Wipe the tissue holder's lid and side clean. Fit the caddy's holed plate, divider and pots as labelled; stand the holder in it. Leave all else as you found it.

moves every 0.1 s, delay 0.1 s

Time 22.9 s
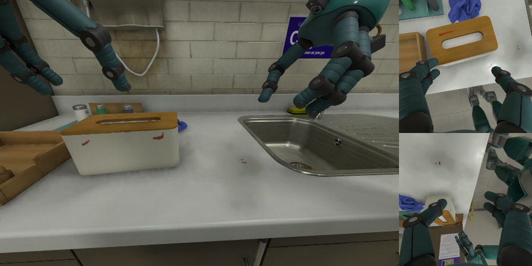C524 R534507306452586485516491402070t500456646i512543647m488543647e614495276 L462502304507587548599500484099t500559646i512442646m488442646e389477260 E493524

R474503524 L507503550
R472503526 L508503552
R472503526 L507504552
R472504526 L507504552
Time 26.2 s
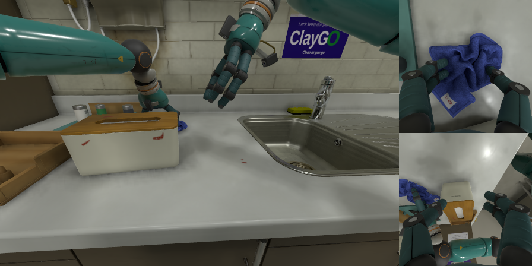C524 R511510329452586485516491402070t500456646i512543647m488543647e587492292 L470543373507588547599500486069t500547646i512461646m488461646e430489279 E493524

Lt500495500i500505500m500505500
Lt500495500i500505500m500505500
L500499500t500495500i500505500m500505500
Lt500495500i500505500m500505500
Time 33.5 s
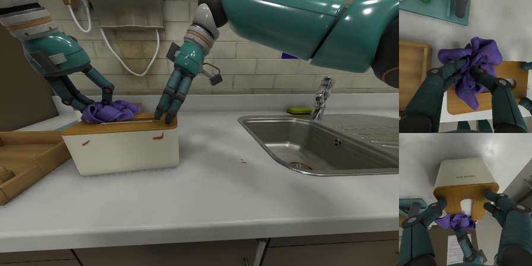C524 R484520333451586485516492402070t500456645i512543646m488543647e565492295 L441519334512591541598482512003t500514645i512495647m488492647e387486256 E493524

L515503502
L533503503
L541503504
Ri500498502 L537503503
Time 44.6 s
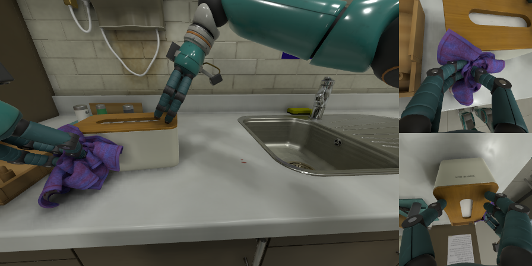C524 R484520333451586485516491402070t500455645i512543647m488543647e565492295 L447533304518577561598480496003t500514645i512495647m488492646e372488231 E493524

L512503505
L489501502
L473500499
L470500498
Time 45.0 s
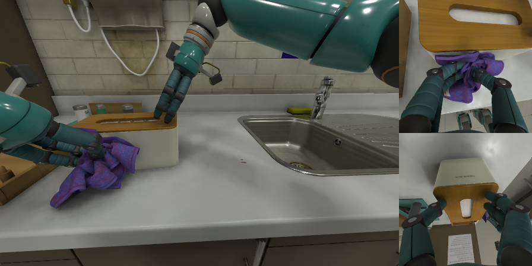C524 R483520333451586485516492402070t500455645i512543647m488543647e565492295 L452534305518577561598481496003t500514645i512495647m488492646e375492235 E493524

L486499500
L510498504
Rt500501500i500501501 L526498507
L530498508
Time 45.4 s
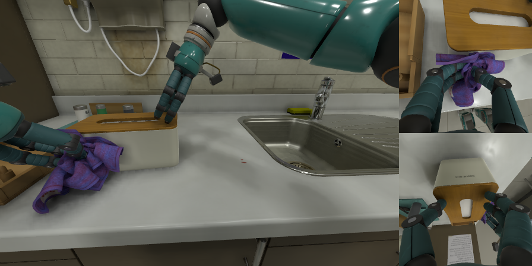C524 R484520333451586485516492402070t500455645i512543647m488543647e565492295 L447533304518577561598481496003t500514645i512495647m488492646e372489231 E493524

L513499505
L489500502
L473501499
L469503498
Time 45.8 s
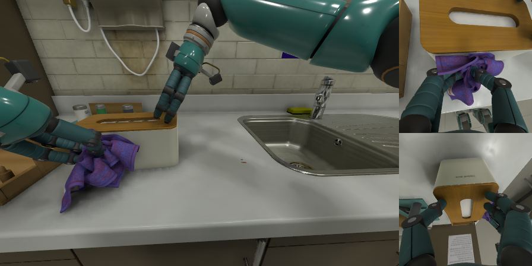C524 R483520333451586485516491402070t500456645i512543647m488543647e565492295 L452532305518577561598481496003t500514645i512495647m488492646e375492235 E493524

Ri500501501 L486502500
L510500504
Rt500501501 L526498507
L530498508
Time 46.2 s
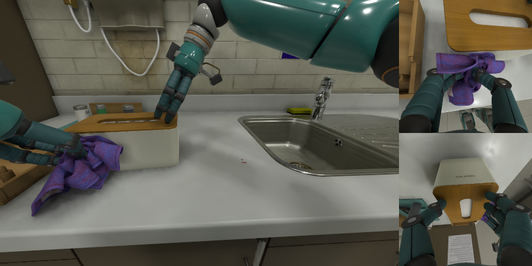C524 R484520333451586485516492402070t500455645i512543646m488543647e565492295 L447533305518577561598481496003t500514645i512495647m488492646e372490231 E493524

L522499507
hold
L502500504
L500500503
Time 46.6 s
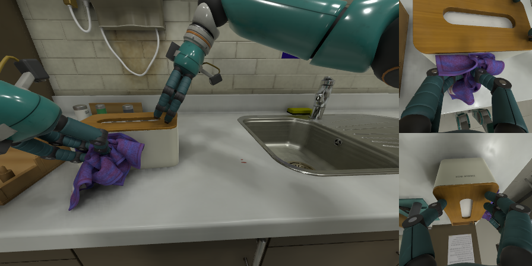C524 R483520333451586485516492402070t500456646i512543646m488543647e565492295 L456532306518577561598481496003t500514645i512495647m488492646e378495239 E493524

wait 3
L500497500
L501491498500500501500
L501479497499501502500
Rt500501500 L501467497498502503500
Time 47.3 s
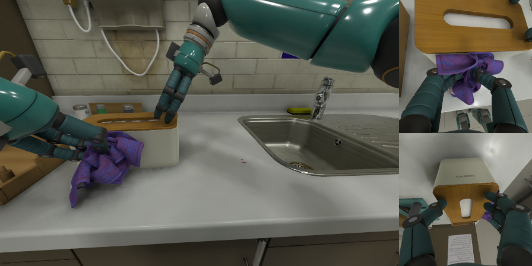C524 R483520333451586485516492402070t500456646i512543646m488543647e565492295 L456530306517577561598481496003t500514645i512495647m488492646e378494240 E493524

L500457501497502504500
L500453506496502505500
L498458517496503505500
L497468529496503504500
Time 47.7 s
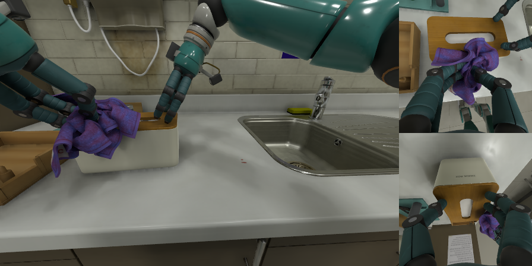C524 R483520333451586485516492402070t500456645i512543646m488543647e565492295 L456513305514580558599487494003t500514645i512495647m488492646e379483246 E493524

L495479541496502504500
L493486549497502504500
L494491552497502504500
L497493552498502504500
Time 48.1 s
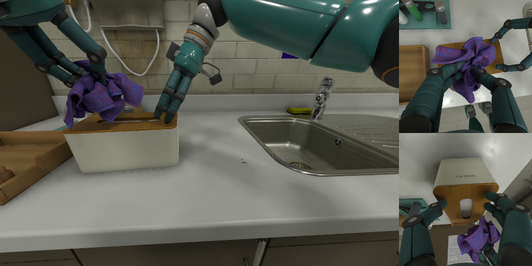C524 R483520333451586485516492402070t500456645i512543646m488543647e565492295 L454502321511584552599493491003t500514645i512495647m488492646e385476256 E493524

L504500550498502504500
L512507548499502503500
L519513547499501502500
L524516545499501502500
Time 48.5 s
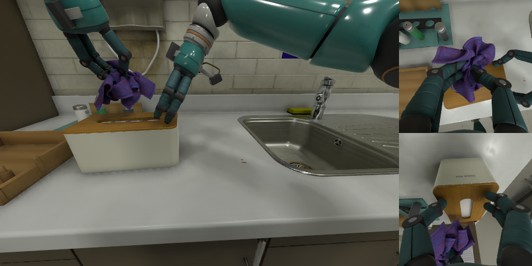C524 R483520333451586485516492402070t500456645i512543646m488543647e565492295 L455502342509587549599497488003t500514645i512495647m488492646e397474267 E493524

L526518544500501502500
Ri500500501 L525520543500500502500
L521524538500500502500
L516529532
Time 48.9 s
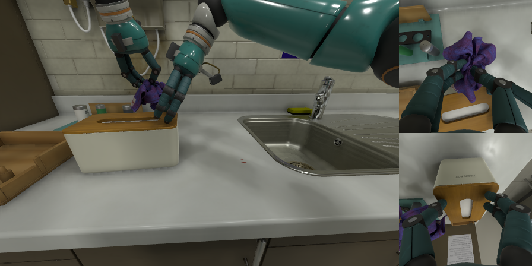C524 R483520333451586485516492402070t500456645i512543646m488543647e565492295 L466509361507588547599499487003t500514645i512495647m488492646e415474277 E493524

L508536523
L503541515
L499543510
L499541509
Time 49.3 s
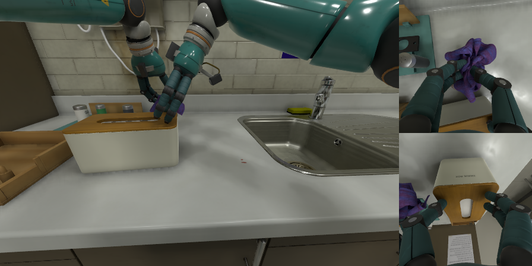C524 R483520333451586485516492402070t500456645i512543646m488543647e565492295 L470523371506588547599500487003t500514645i512495647m488492646e426479281 E493524

L499535507
L500529504
L499519502
L500511501
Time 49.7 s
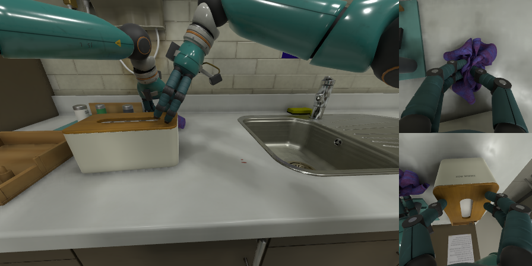C524 R483520333451586485516492402070t500456645i512543646m488543647e565492295 L470537373506588547599500487003t500514645i512495647m488492646e429486280 E493524

L500505501
L500503501
Rt500500501
hold
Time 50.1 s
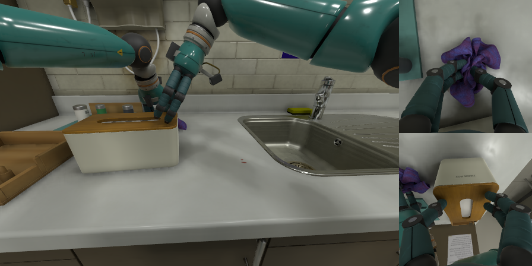C524 R483520333451586485516492402070t500456645i512543646m488543647e565492295 L470540373506588547599500487003t500514645i512495647m488492646e430487280 E493524

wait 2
Ri500500502
L499502502
Rt500500499
Ri500500501
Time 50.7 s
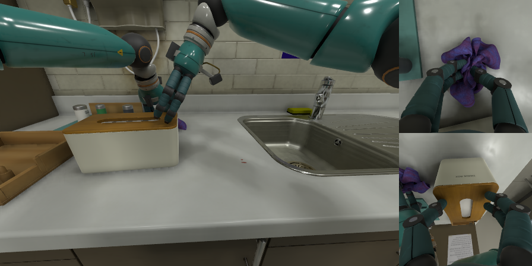C524 R483520333451586485516492402070t500456646i512543647m488543647e565492295 L470540373506588547599500487003t500514645i512495647m488492646e430487280 E493524

hold
hold
Rt500501501
hold
hold
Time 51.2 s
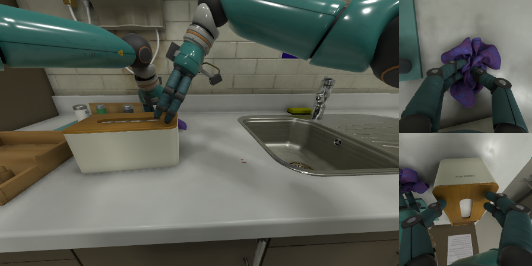C524 R483520333451586484516491402070t500455645i512543647m488543647e565492295 L470540373506588547599500487003t500514645i512495647m488492646e430487280 E493524

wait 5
R501511499 L500501501t500469482i500523486m500524487
R502506499 Lt500490495i500501497m500502497
R505499500 L500500501t500523502i500471502m500471502
R510491501500500499500 L500499501t500540500i500455500m500457500
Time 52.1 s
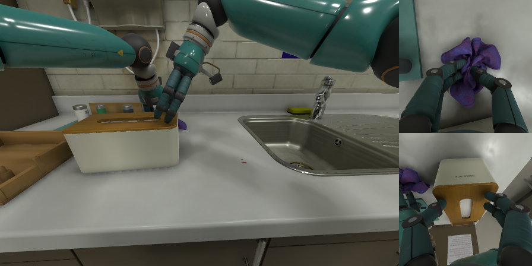C524 R484519333451586485516492402070t500455646i512542647m488543647e565492295 L470541373506588547599500487004t500514645i512494647m488491647e430487280 E493524

R516483502500501500500 L500498500t500544499i500456499m500457498
R520482503500503499500i500500499 Lt500524499i500473498m500475498
R517489502499507498500 L501501499t500507499i500489498m500491498
R513494501498512496500 Lm500499500
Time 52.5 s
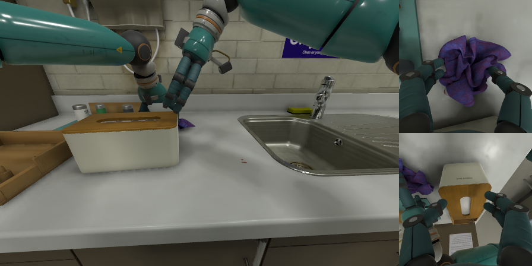C524 R490513334452587486514492401069t500456646i512543647m488543647e569489296 L469539374506588548599500487089t500555645i512449647m488448647e430486280 E493524

R509498501498516495500 L500502500t500499500
R505500501498519494500 L500501500
R503502500497520494500 L500500500i500501500
R504501500497520494500
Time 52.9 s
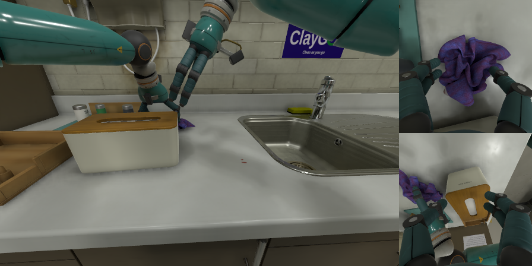C524 R494511334456590494491489401069t500456646i512543647m488543647e573489295 L470539374506588547599500487090t500554645i512446646m488447646e430486280 E493524

R504501500498520494500 L500501499
R504501500498521494500 L500499499
R504501500498521494500 L499492497
R504501501498520494500 L499484495
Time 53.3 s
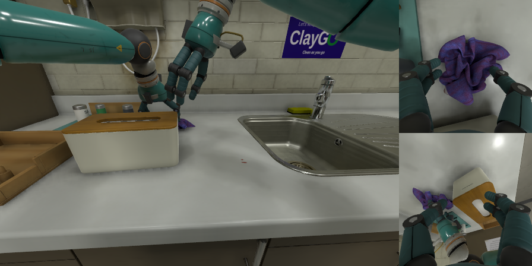C524 R496511334464593503461488409069t500456646i512543647m488543647e573487296 L470538373506588547599500487090t500554645i512447646m488447646e430486280 E493524

R503501500498520494500 L499474492
R504501500497520494500 L499466489499500500500
R504501500497520494500e495489502 L498460488
R504502500498520493500e497483503 L498460487e488485498
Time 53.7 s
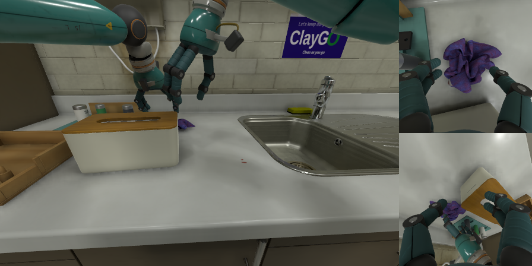C524 R498511334475596509435490425069t500456646i512543647m488543647e571485296 L469527370506588547599500487090t500554645i512447646m488447646e425481280 E493524

R505501499497520494500e499483503 L494464482
R506502497496520496500e502485502 L488470476498498500500
R508500493495520498500e505486501 L480475466497496500500
R510499489494520499500e509487500 L472482455497495500500
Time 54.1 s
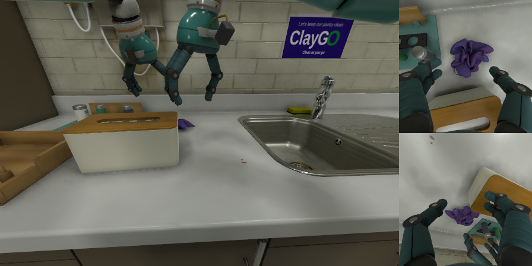C524 R500512334486599510415493448069t500456646i512543647m488543647e571479297 L466511362505588546599500488090t500554645i512447646m488447646e417475278 E493524

R511501486493520499500e511490500 L467489448496494500500
R511500486493520499500e513489500 L464491446496493500500
R512499486493520500500e512492499 L464491446495493500500
R512499487493521500500e512497498 L464491446495493500500
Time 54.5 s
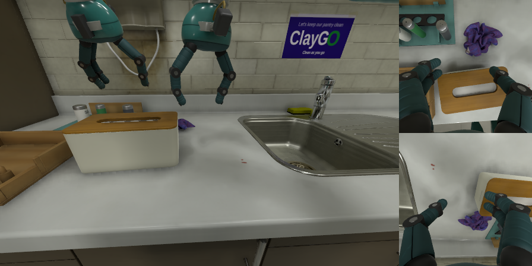C524 R505511328490599504403491477069t500456646i512543647m488543647e576473297 L453504341501590543600500496090t500554645i512447646m488447647e399473268 E493524

R512500486493520500500e513493497 L464490446495493500500
R511501486493520500500e514492497 L464491445495493500500
R512499487493520500500 L464490446495493500500
R512500486493520500500 L464491446495493500500
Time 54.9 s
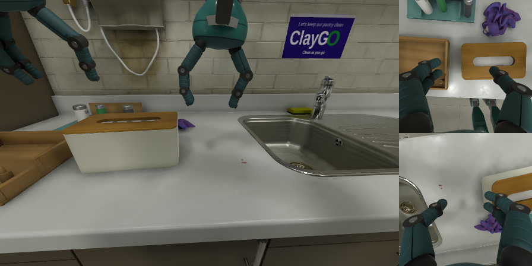C524 R510511322490600497401491508069t500456646i512543647m488543647e582471296 L437500318497592539600501507090t500554645i512447646m488447647e382469252 E493524

R512500486493520500500 L464490446495493500500
R512500487493520499500 L464490446495493499500
R511500487493519499500 L465490447495493499500
R510499488494518500500 L465490448495493500500
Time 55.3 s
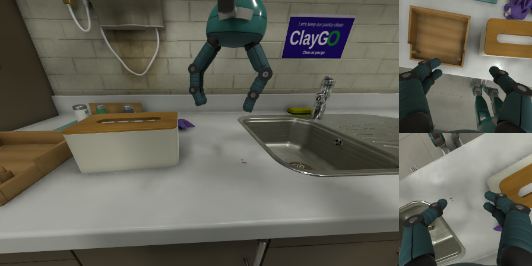C524 R515511316489599490408494538069t500456646i512543647m488543647e587472295 L422495294493594533599501517090t500554645i512447646m488447647e370461230 E493524

R507500491495513500500 L469491453496494500500
R505500494497508500500 L473492459497495500500
R503500497498505500500 L476493465497495500500e525449435
L481494473498496500500e523467454
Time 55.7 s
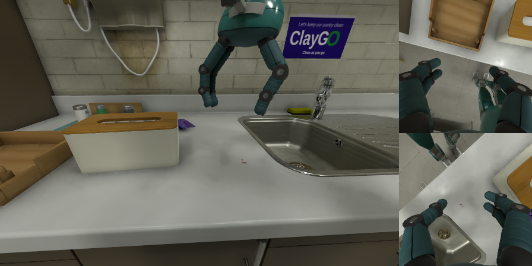C524 R518510312487598485417497556069t500456646i512543647m488543647e592472293 L408491274491596527597502526090t500554645i512447646m488447647e371440197 E493524

R500501500 L488496484499498500500e515482472
L494498493499499500500e507492489
R500502500
hold
